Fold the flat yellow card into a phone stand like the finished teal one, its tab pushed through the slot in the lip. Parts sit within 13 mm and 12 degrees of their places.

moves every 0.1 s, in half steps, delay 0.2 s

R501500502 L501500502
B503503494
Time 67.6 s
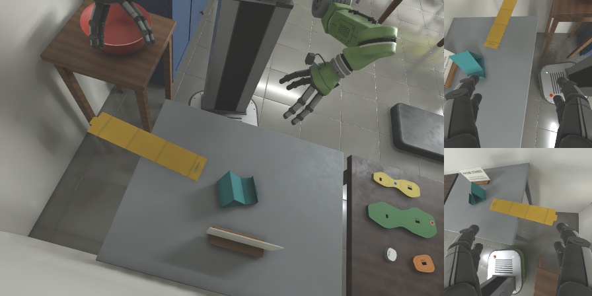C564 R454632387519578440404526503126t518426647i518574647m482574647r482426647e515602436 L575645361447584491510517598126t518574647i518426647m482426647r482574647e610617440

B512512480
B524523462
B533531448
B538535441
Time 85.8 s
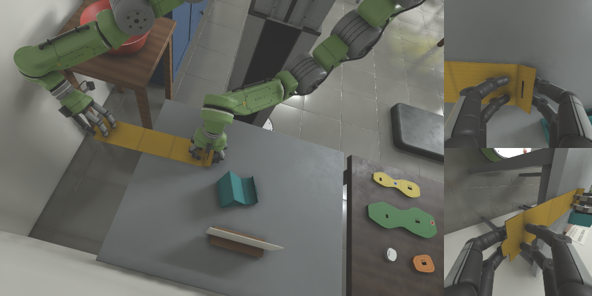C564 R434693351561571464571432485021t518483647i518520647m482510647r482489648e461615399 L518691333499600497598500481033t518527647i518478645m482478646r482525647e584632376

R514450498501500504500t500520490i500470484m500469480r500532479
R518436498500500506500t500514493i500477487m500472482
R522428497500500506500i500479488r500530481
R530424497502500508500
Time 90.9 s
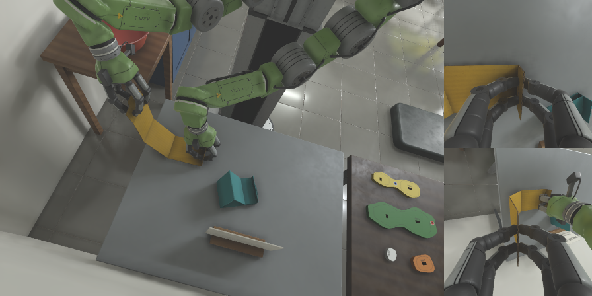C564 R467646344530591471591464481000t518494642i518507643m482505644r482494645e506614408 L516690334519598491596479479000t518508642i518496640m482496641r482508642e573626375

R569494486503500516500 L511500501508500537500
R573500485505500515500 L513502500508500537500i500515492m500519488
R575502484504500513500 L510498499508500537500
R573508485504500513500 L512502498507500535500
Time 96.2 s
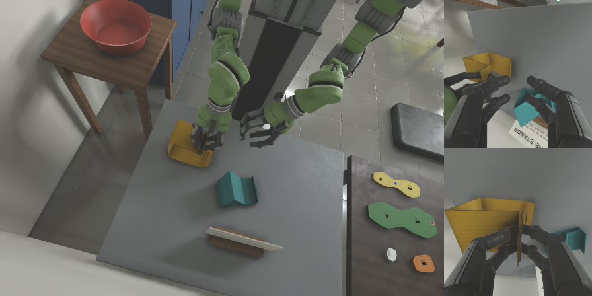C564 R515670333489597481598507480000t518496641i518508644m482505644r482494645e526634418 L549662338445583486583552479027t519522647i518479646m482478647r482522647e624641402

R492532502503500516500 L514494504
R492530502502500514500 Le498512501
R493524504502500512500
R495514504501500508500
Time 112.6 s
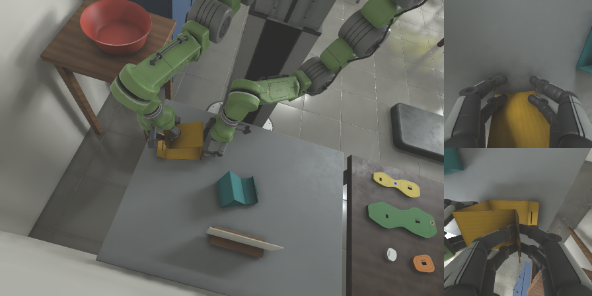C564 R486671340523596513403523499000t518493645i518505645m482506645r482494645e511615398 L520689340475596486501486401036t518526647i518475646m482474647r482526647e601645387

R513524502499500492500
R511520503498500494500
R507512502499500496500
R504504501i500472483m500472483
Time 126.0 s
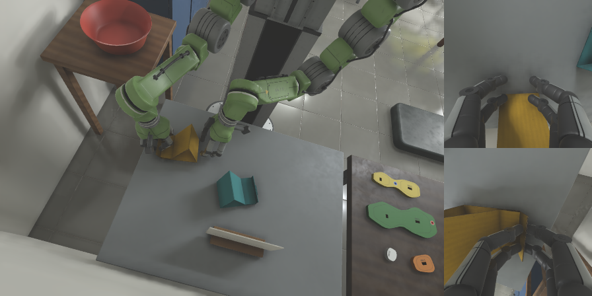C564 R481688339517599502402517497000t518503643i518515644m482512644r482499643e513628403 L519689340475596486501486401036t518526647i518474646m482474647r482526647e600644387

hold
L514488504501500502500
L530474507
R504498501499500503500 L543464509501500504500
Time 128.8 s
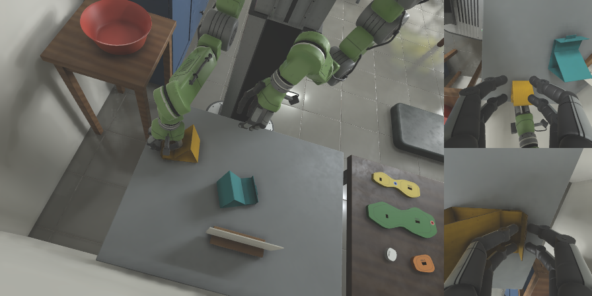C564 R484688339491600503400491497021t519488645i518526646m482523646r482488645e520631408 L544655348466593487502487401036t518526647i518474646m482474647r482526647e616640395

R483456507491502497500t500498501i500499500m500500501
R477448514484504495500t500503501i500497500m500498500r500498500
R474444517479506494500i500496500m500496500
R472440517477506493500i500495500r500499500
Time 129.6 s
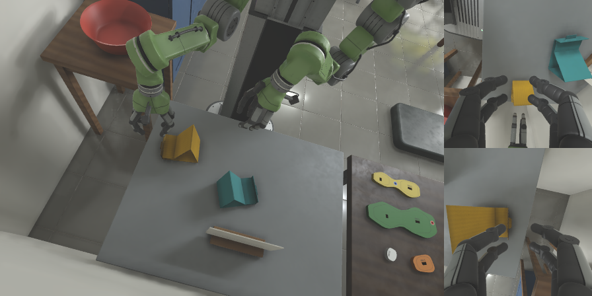C564 R474666343500598479400501504040t519473647i518528647m482528647r482473646e520625415 L544655348466593487502487401036t518526647i518474646m482474647r482526647e616640395

R494482506493502498500
hold
hold
hold
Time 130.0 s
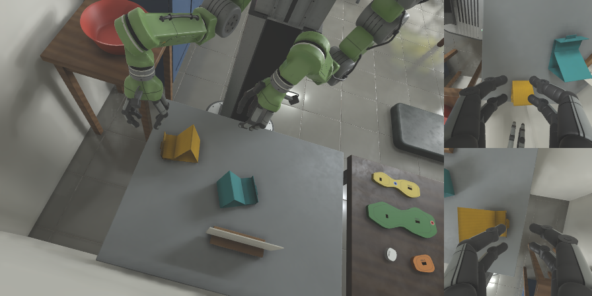C564 R472661344502596472400503505039t519473647i518527647m482528647r482473646e520624416 L544655348466593487502487401036t518526647i518474646m482474647r482526647e616640395

hold
hold
hold
hold
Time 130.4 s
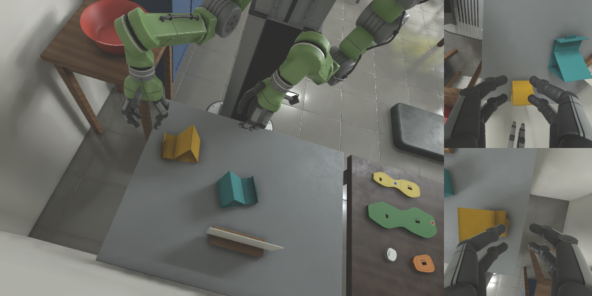C564 R472661344502596472400503505039t519473647i518527647m482528647r482473646e520624416 L544655348466593487502487401036t518526647i518474646m482474647r482526647e616640395

hold
hold
hold
hold
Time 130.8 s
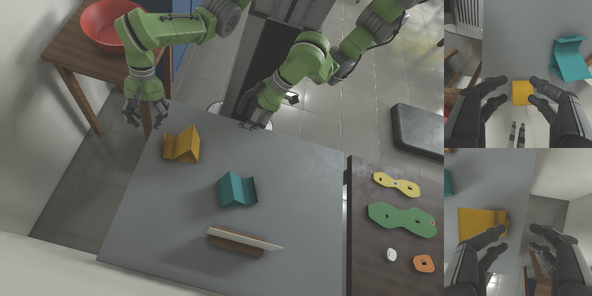C564 R472661344502596472400503505039t519473647i518527647m482528647r482473646e520624416 L544655348466593487502487401036t518526647i518474646m482474647r482526647e616640395

done
